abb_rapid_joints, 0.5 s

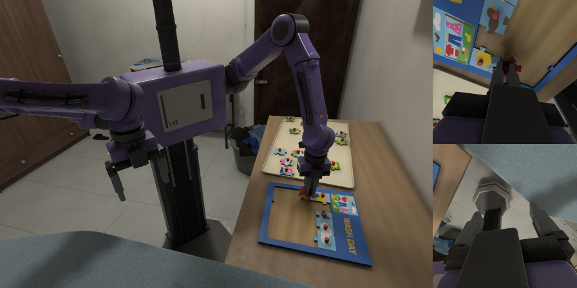R joints 155 63 42 127 86 104 -161, 382 -248 295, 0 0 -100, 0 -100 0, 94. L joints 134 10 2 109 -12 -30 -17, 464 274 68, 0 0 -100, -58 -81 0, 11. Torso joints 752. Base. Camera 858 -318 649, -75 43 -50, 53 84 -7
T_ROB_R: MoveAbsJ [155.2,62.7,41.8,127.4,85.5,103.5,-160.6], vmax, fine, tool0;
T_ROB_R: g_MoveTo 94.0;
T_ROB_L: MoveAbsJ [134.3,10.2,1.5,109.5,-12.0,-29.9,-16.6], vmax, fine, tool0;
T_ROB_L: g_MoveTo 10.9;
Set_torso [751.8];
Set_base [0.0,0.0,0.0];

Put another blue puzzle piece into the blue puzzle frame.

T_ROB_R: MoveAbsJ [155.2,62.7,41.8,127.4,85.5,103.5,-160.7], vmax, fine, tool0;
T_ROB_L: MoveAbsJ [128.2,12.5,6.5,104.8,-22.3,-30.9,-32.3], vmax, fine, tool0;
T_ROB_L: g_MoveTo 0.0;
